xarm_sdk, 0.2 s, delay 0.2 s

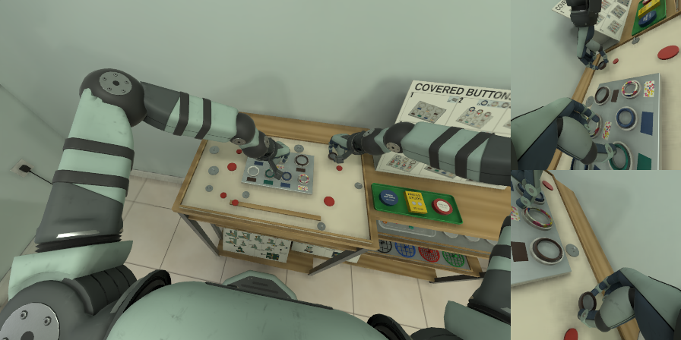R 599 -185 48, 0 0 -100, 91 41 0, 16, tips 13 18 104, 12 57 105, 6 36 56, -8 34 51. L 515 0 59, -1 -1 -100, -82 58 0, 27, tips 12 -12 104, 13 -66 105, 6 -36 62, -8 -34 55. Base. Head 10 57. Camera 124 10 622, 53 10 -84, 17 -98 0
right.set_servo_cartesian([599.2, -185.3, 47.7, 179.8, 0.1, 114.0])
right.set_gripper_position(165)
right.move_thumb(12.8, 18.4, 104.2)
right.move_index(12.3, 57.0, 105.1)
right.move_middle(5.8, 36.4, 56.5)
right.move_ring(-8.3, 34.0, 50.8)
left.set_servo_cartesian([514.8, -0.1, 59.4, -180.0, -0.8, -125.3])
left.set_gripper_position(284)
left.move_thumb(12.3, -11.7, 104.4)
left.move_index(12.9, -66.3, 105.2)
left.move_middle(5.6, -36.2, 61.7)
left.move_ring(-8.2, -33.5, 55.0)
base.move(0.0, 0.0, 0.0)
head.move(10.0, 57.0)

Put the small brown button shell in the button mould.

right.set_servo_cartesian([564.2, -95.2, 63.3, 179.9, 0.1, 114.0])
right.set_gripper_position(9)
right.move_thumb(13.6, 30.0, 101.8)
right.move_index(14.4, 45.0, 102.1)
right.move_middle(5.8, 36.4, 53.5)
right.move_ring(-8.3, 34.0, 48.8)
left.set_servo_cartesian([557.4, 62.1, 60.4, -179.7, -0.4, -130.0])
left.set_gripper_position(285)
left.move_thumb(12.4, -11.3, 104.4)
left.move_middle(5.6, -36.4, 61.5)
left.move_ring(-8.2, -33.3, 55.5)
base.move(-0.2, 0.1, 0.0)
